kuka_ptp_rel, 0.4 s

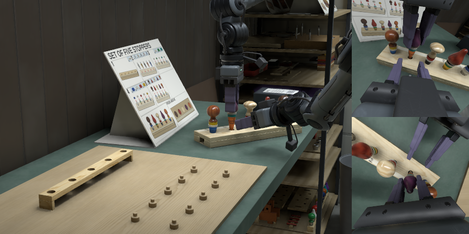R joints 71 14 -94 73 -76 -15 155, 496 -60 101, -1 1 -100, 12 99 0, 33. L joints 33 32 -97 92 32 -16 45, 451 -19 63, 70 -62 -36, -66 -75 0, 43. Torso joints 687. Base. Camera 370 1478 439, 18 -96 -23, -98 -18 -1

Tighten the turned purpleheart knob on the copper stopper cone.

R: PTP_REL {A1 -1.00, A2 -0.74, A3 -0.58, A4 -1.93, A5 1.37, A6 -0.32, A7 -1.27}
R: GRIP(44.5)
